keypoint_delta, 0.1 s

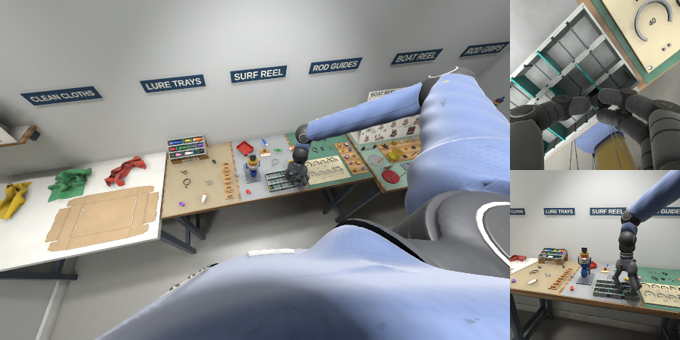R 239 901 516, 7 100 -5, 85 -9 -52, 8, tips 0 -17 159, 15 14 160, -15 13 161. Head -15 56. Camera 937, 0 83 55, 100 0 0

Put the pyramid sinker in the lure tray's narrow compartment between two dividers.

R500501500508499496493500505t500503498i500498499m500498499 E500500
